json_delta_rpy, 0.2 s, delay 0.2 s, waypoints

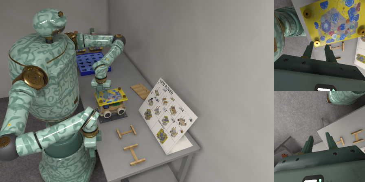R 373 -368 222, 1 0 -100, -26 97 0, 42. L 305 46 207, 1 -1 -100, 100 4 1, 38. Base. Camera 602 -929 1008, -6 80 -59, 99 12 6

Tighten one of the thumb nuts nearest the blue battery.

{"right": {"position": {"x": 0.0, "y": 0.1, "z": 0.3}}, "left": {"position": {"x": -8.7, "y": -4.6, "z": -0.5}, "rotation": {"roll": -0.2, "pitch": 0.5, "yaw": 8.0}}, "base": {"forward": -0.1, "left": 0.1, "turn_left": 0.0}}
